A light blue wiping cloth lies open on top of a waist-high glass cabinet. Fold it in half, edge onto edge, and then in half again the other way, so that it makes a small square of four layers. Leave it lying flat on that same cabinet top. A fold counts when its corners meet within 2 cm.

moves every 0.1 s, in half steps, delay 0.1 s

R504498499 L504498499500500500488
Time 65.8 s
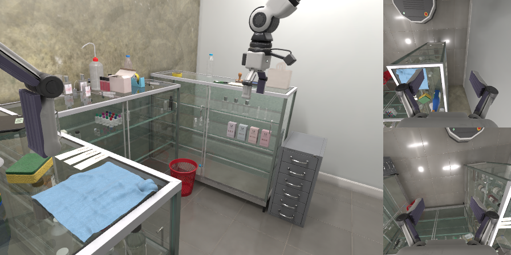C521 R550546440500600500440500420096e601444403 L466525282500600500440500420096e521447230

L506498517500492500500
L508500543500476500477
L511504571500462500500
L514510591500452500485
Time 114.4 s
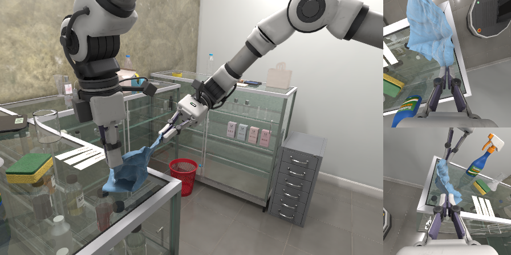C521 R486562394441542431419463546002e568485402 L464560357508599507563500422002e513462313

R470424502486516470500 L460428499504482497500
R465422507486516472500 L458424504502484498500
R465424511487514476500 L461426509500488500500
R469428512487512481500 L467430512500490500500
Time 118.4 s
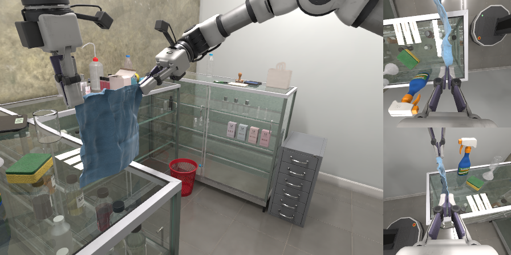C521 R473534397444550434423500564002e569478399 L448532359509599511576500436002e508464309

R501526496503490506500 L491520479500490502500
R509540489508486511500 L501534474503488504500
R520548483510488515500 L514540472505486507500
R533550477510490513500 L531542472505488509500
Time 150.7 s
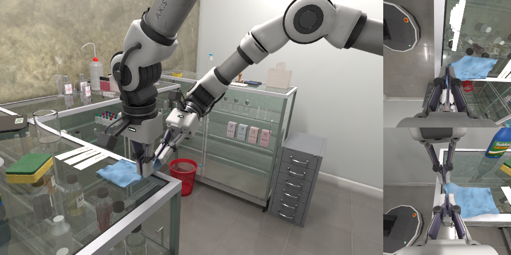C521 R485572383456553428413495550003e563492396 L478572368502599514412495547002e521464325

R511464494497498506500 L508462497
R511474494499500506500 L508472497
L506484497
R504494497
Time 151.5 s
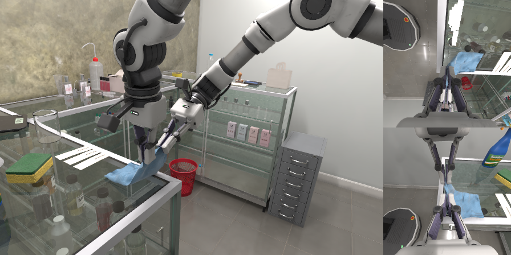C521 R487565382454550427413492549003e564485394 L479564367501599515412494547002e526457323

R515498490496496503500 L515498490503502504500
R526498484495494505500 L524498483503504504500
R524496485494500501500 L522496485497506496500
R513494492491506493500 L511494494494508489500
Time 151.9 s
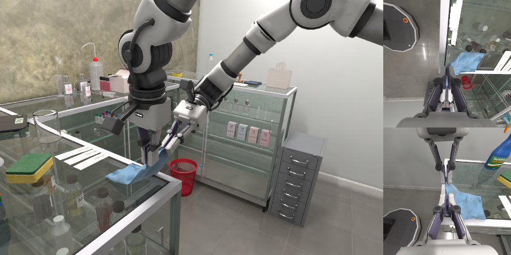C521 R490565380454547425413492548003e565484394 L482564365500599516413492548002e527455322

R494496503490512483500 L493496505490506483500
R479498511489518477500 L478498513487502481500
R476498515488520473500 L472500518487502481500
R480498515488522473500 L474500516490502483500
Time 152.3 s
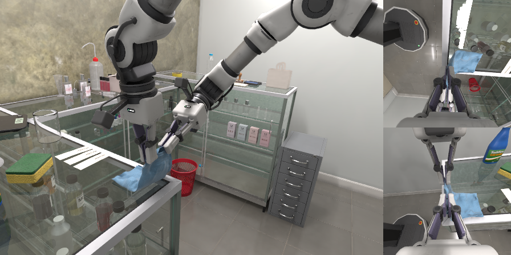C521 R487565381453548426418507557003e565484394 L479564367512599508414506551002e523460322

R481498513489522475500 L478502513492502485500
R483500510489522475500 L481504513494502487500
R483504512489522475500 L479508513494502489500
R482508515489522475500 L478510515495502493500
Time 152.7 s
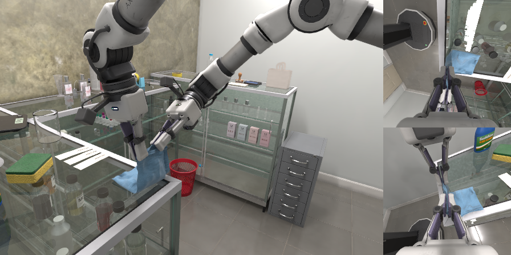C521 R483565384451551429431527567003e564486395 L474565370523597502417519552002e515470324

R480512515489522475500 L478514515497500496500
R478514515489522475500 L478516515498500498500
R479518513489522477500 L480520515
R481524513489520479500 L482524515
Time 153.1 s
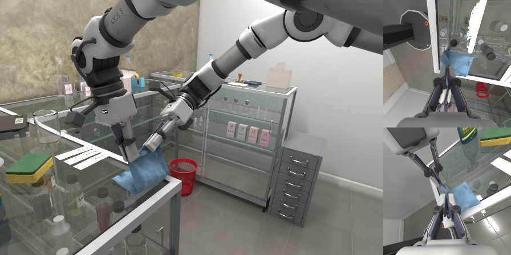C521 R478568387450554432448544573003e563491396 L468568373526597499417523552002e510481326

R485522512492516485500 L483524512
R491516507495512491500 L489518508
R496508503497508494500 L496508503
hold
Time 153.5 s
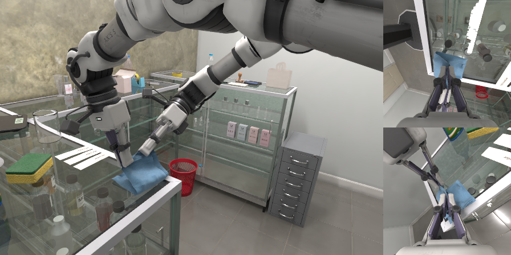C521 R474573389449556435461553575003e562497398 L464573376526597499417523552002e507490328

hold
hold
hold
hold
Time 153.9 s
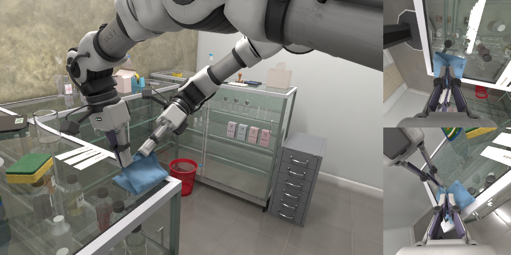C521 R474573389449556435462553576003e562497398 L464572376526597500417522552002e507490328

R497504504498502498500 L496506503
R489510509497504496500 L491514507
R484520514495508495500 L485524510502500502500
R480524515495510493500 L483530512
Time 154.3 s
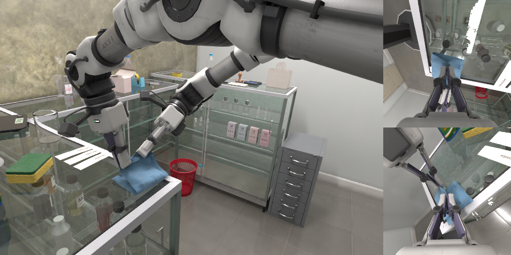C521 R472574391448556435465555576003e562501399 L462575377526597500417522552002e506494328

R483526512495510495500 L487532510503500504500
R487524510496510497500 L491530507503500506500
R493520507498508498500 L496524503503500506500
R499514504498506498500 L502518500503500504500
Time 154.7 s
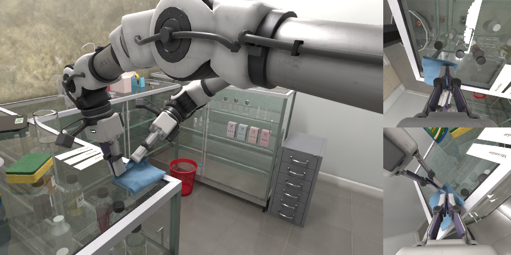C521 R467581394447556437472559576003e561511401 L459582380523597501417519552002e504504329

L504508497
R506500499
R506498497 L506498497
hold
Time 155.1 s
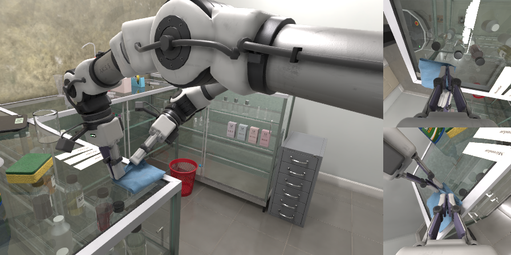C521 R467582394446556437474560576003e561514401 L458584380522597502417518552002e504506329

hold
hold
L507496495
R508496497 L509496493
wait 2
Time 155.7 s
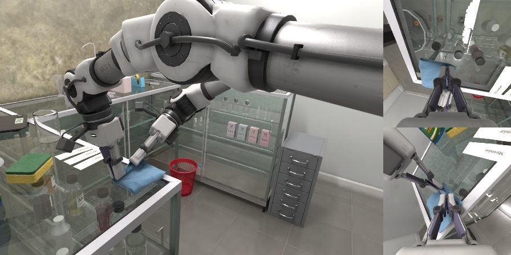C521 R467582394446556437474560576003e561514401 L459583380522597502417518552002e504505329

hold
hold
R502498502500502500500 L502500500
R500498502500504502515 L500502500500500502515
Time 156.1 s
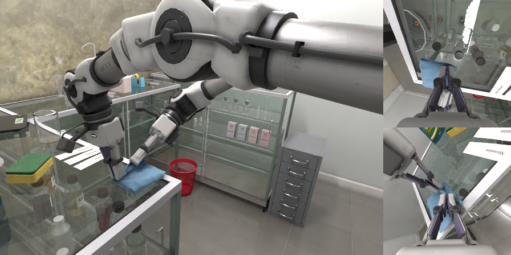C521 R467582394446556437474560576003e561513401 L459583380522597502417518552002e504504329

L500500500
R504494499500502500500 L500496500
R506490499 L502494500
R506488499 L502492498
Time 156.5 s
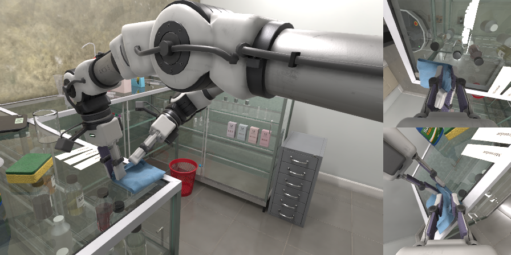C521 R466582395444556438476560576018e561513401 L457584380522598502417517552017e504507329

R513478504503498504500 L502480498500500502500
R520468515505494505500 L502466498501500506500
R532460526509490509500 L510454497502500512500
R543460533514486512521 L518450498500502514513
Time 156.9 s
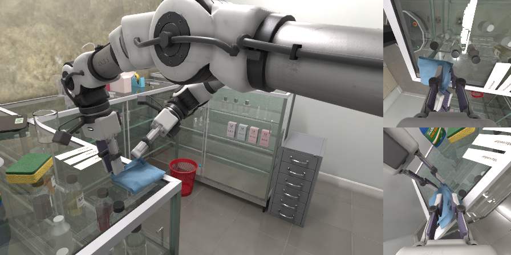C521 R468577397444556438472557577018e562508401 L456579381519598503416515552017e504505329

R551462534518482516500 L526454497498502516500
R555472531518478516540 L530468496498500518525
R552482525518478514528 L532478496498500516500
R545490520516482514524 L530486496496502515512
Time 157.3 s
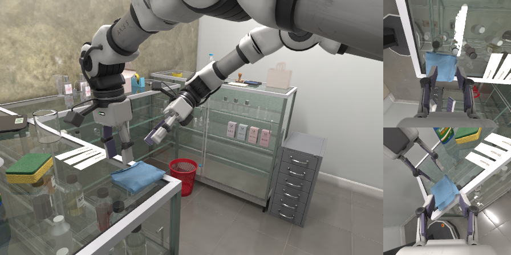C521 R478571404446557438456543579060e565496405 L461571380507600502415505553042e510486330

R536494511513486510500 L526490495497500510500
R527496507509488507500 L520494495499500506500
R516498502504492503500 L512498496498500502500
hold
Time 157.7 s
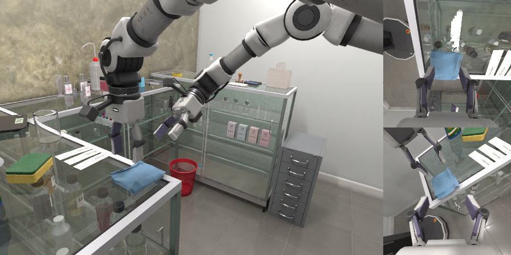C521 R485570407448559438446533577080e568490408 L466570380500600500415500553055e517478331

hold
L502498498
hold
hold
R502496498
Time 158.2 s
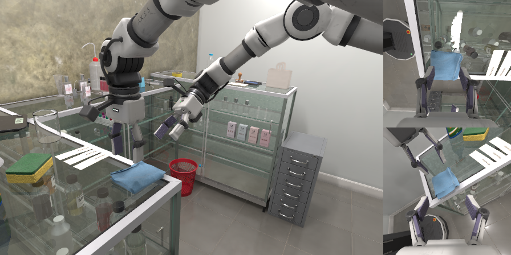C521 R485570407448559438445533577080e568490408 L465570380500600500415500553055e517478331

R500498498 L500498500
hold
hold
R504498497
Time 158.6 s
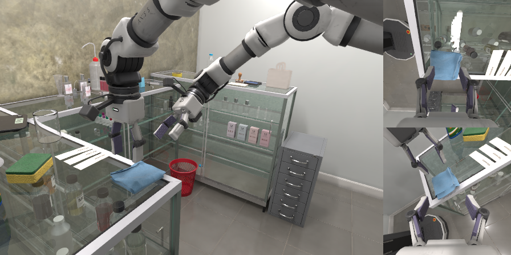C521 R484570407448559438445533577080e568491408 L465570380500600500415500553055e517478331

hold
R503498496502500502484 L504498499500508500500
R501502492504496503500 L504500501502522500500
R501506490507492507469 L502504502502536500500
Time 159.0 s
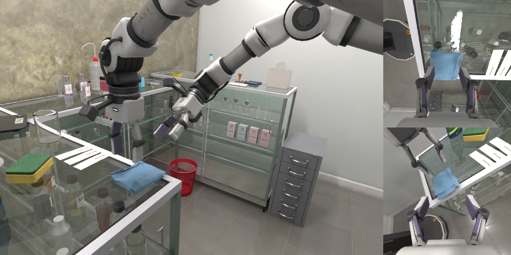C521 R484570407448559438445533577079e568490407 L465570380500600500416500555055e517478331

R500510486507490509500 L502506502504548497500
R502510484509490509484 L503508504504556497500
R502510484509490509500 L501508506504558497500
R502510484509490509480 L503506506501558496500
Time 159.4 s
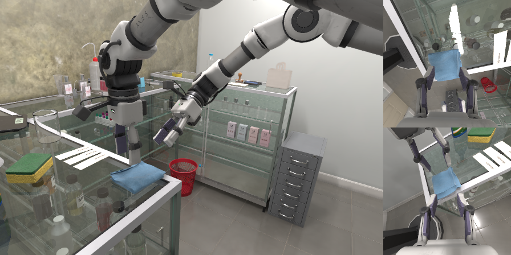C521 R484572404449559438439525575037e567491406 L465571381502600501439500579055e516480331

R500512484509488509500 L503506506501558496500
R500512484509488511480 L501506506502558498500
R500510484509488511500 L503508506501558496500
R502510484509490509500 L503508506501558496500
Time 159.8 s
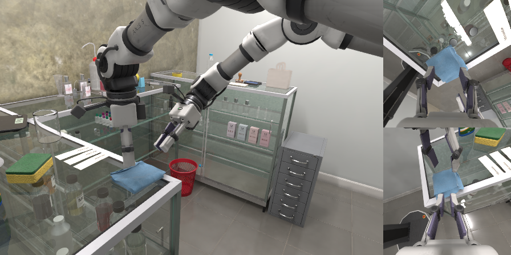C521 R483575401450560438430514570000e566493404 L465574383506600501482500598055e514485333

R502510484509490509500 L503508506501558496500
R502510484509488509500 L503506504499556496500
R500508486509488509500 L503506506499554496500
R500506488507490507500 L503506504500544498500
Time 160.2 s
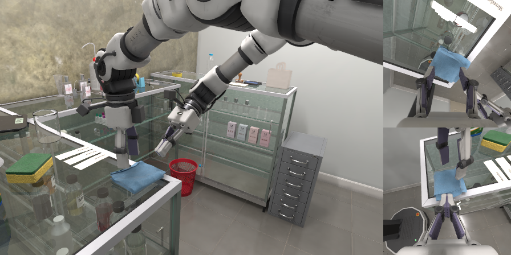C521 R483577398451561438425506566000e565494403 L465575384509600498518500598055e513490333

R503506492505494505500 L504504501500534498500
R503504494503496504500 L504500501500522500500
hold
hold
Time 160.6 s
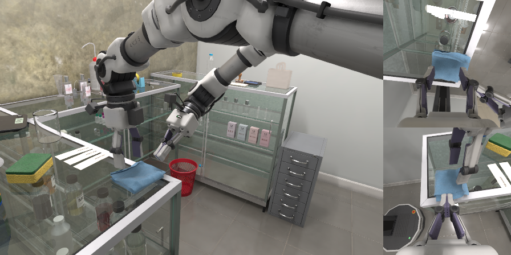C521 R483579396452562438421501562000e564495402 L465576385509599495543500590055e512494335

L504498497500500500500
hold
hold
hold
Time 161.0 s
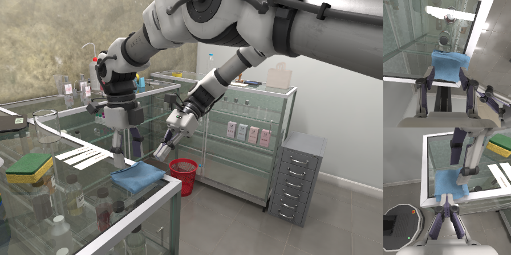C521 R483579396452561438421500562000e564495402 L465576385509599495544500590055e512494335

R498506488 L507504495502502502505
R495516480 L511508494503504504500
R495524478 L513514494503504508500
R498526482 L511516494503504510500
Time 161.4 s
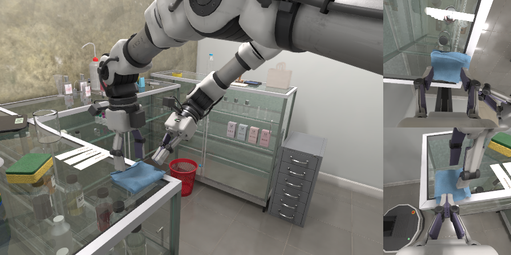C521 R482581394452562438421501562000e563497401 L466578385507600496546500589060e513492335

R502524488 L509520495505506509500
R503518494 L507520495505506509500
R502510498 L504522497505504509500
L500520500505504509500
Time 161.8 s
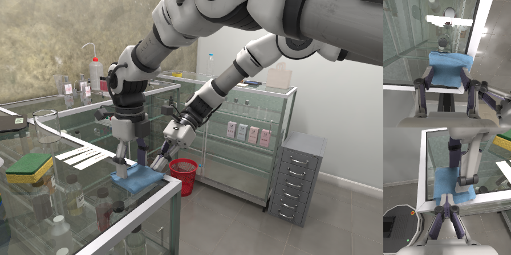C521 R481586392452561438421500562000e562501400 L467583384500600499549500587060e515488335

L493514505
L485506510
L481502513
L479502513
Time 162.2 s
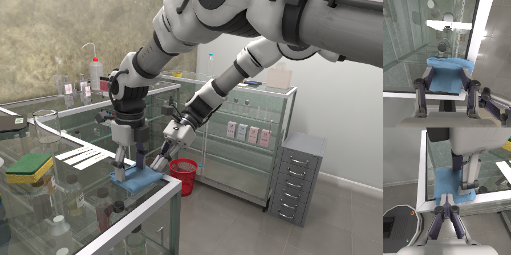C521 R481586392451561438421500562000e562501400 L465585386497600501550500586060e515491336

R504504497 L483504510499500496500
L485504508497500496500
L491506505498500498500
L498508502
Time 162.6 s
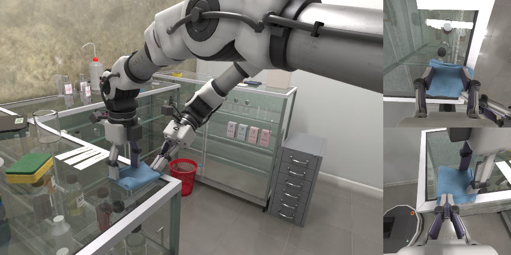C521 R481586392451561438421500562000e562501400 L461586388499600500550500586060e512499336

hold
L504502497500500500500
hold
hold
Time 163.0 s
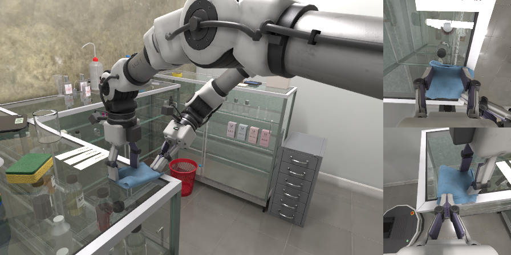C521 R481586392451561438421500562000e562501400 L461587389500600500550500586060e511501336

R506490501
R509476505502500500522 L501502496
R512462515500502498500 L501502490500496500500
R517456524497504496540 L498502482500494500500
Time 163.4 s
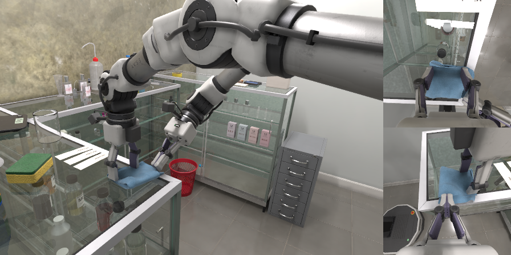C521 R482583393451562438421500562003e563499400 L460587388500600500550500586060e511501336

R521456534495506495534 L495502474500492500500
R523462537493508493532 L494502469498492500500
R523470539493508493500 L494502469498492502500
R523478535493506493534 L494502471498492502500
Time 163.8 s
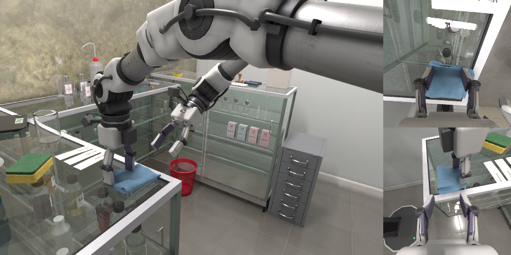C521 R486575401451561438425506566067e566491403 L458587384500600500545500589060e510498334

R520482530493504495500 L495502474500492500500
R515488522496502497500 L497500480500494500500
R508494511498502498500 L500484488498496500500
R504498501 L501466494498494500500
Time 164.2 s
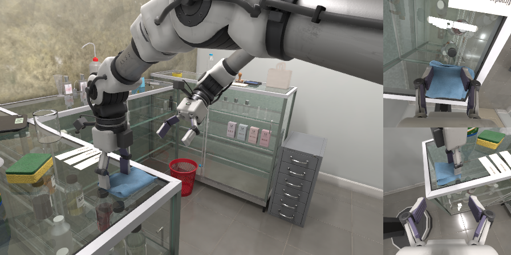C521 R489572407451560437427511568091e569489408 L457587380500600501541499591060e509495332

L503452494500478500500
L505450489500460500500
L507460489500448500500
L504474487500442500500
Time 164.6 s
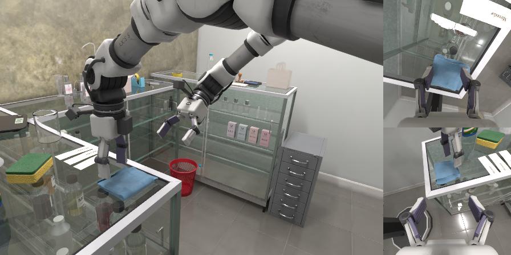C521 R489572407451560437427511568091e569489408 L457578378500600500522500598060e510489330

L504486487500438500500
L504490487500438500500
L506492485498438500500
L504492483498440500500
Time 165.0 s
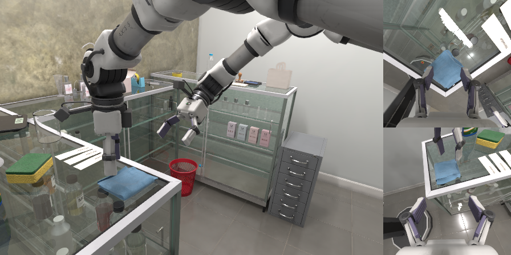C521 R489572407451560437427511568091e569489408 L457575376500600500477500597060e511484329

L504494483500442500500
L504496485500446500500
L504496487500456500500
L505496489500468500500
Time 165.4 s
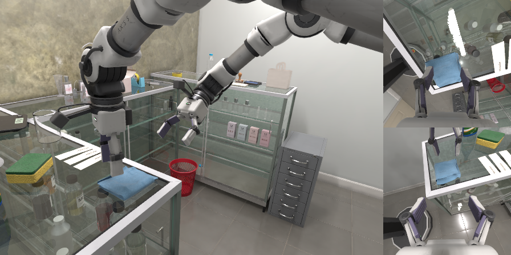C521 R489572407451560437427511568091e569489408 L458574373500600500438500578060e511481327

L503498494500484500500
hold
L502498498500500500500
hold
R499498496500500502470 L504498497
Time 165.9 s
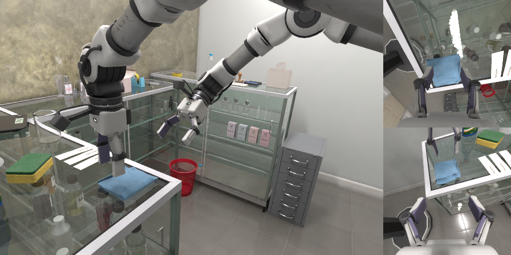C521 R489572407451560437427511568091e569489408 L458574372500600500432500573060e511480327

R486502488499502504500 L510504497502508502500
R471506478499502508460 L514510496503516504500
R457512467498502512460 L518518496504522503500
R449518462498504514460 L520526495506526503500
